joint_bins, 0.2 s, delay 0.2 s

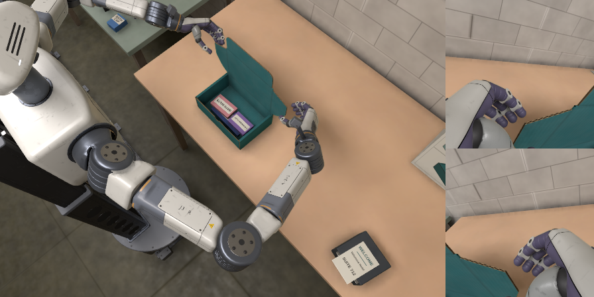R joints 57 73 -72 87 -38 34 173, 583 -330 985, 1 81 -59, 100 -1 0, 42, tips 15 19 124, 21 75 125, 4 75 125, -13 76 121, -28 78 109. L joints 71 48 -90 105 45 -21 99, 585 39 986, 0 -81 -59, -100 1 0, 42, tips 15 -19 124, 21 -75 126, 4 -77 125, -12 -76 122, -28 -78 109. Torso joints 729. Camera 140 -618 1933, 20 33 -92, 75 -66 -7

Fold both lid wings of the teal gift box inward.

135 128 119 130 132 125 126 112 128 128 128 128 128 128 128 128 128 128 128 128 128 128 128 128 127 128 128 128 127 128 113 128 128 128 128 128 128 128 128 128 128 128 128 128 128 128 128
